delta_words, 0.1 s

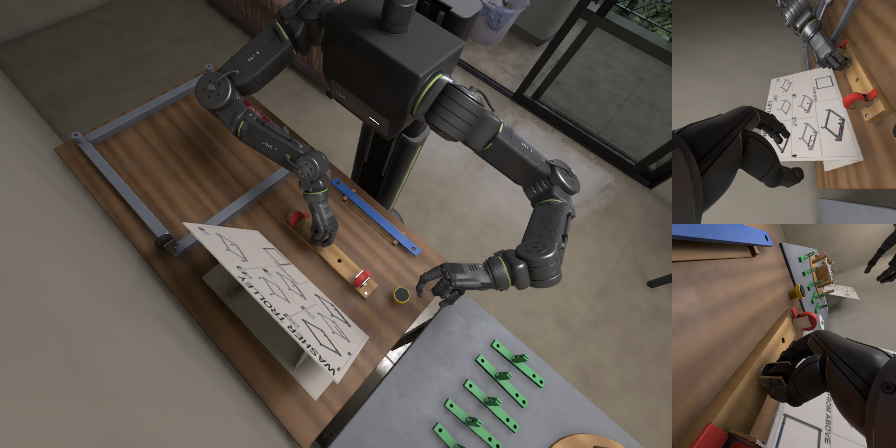R 23 818 374, -30 91 -30, 72 1 -69, 22, tips 13 21 104, 20 57 105, 5 56 105, -9 34 53, -18 32 48. L 252 650 174, -45 76 -46, 88 31 -36, 43, tips 13 -12 104, 20 -67 105, 5 -67 105, -8 -34 55, -18 -33 51. Base. Camera 1671, 8 89 45, 100 -8 0

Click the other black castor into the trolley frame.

R up 22 close 15t501518495i499492497m500490496r500500498l501501498 L right 0 open 1t500500500i500500500m500500500r500500500l500500500 B500500500
